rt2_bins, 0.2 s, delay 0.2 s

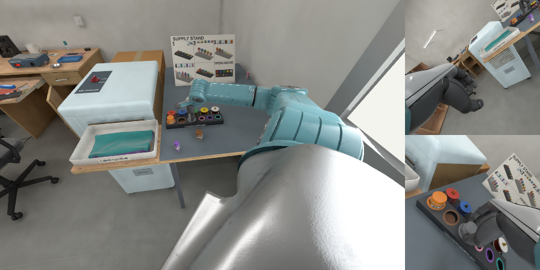R 462 -549 48, 3 0 -100, 71 -71 2, 26, tips 15 25 125, 22 66 126, 4 66 125. L 418 218 147, 20 -14 -97, -80 55 -25, 32, tips 15 -23 124, 21 -70 125, 4 -70 125. Base. Head -59 46. Camera 110 -69 523, 36 -60 -72, -86 -51 0

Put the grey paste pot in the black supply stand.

0 128 128 128 128 128 128 179 128 126 128 128 129 128 128 129 128 128 128 128 128 128 128 171 128 128 128 128 128 128 128 128 128 128 128 128 128 128
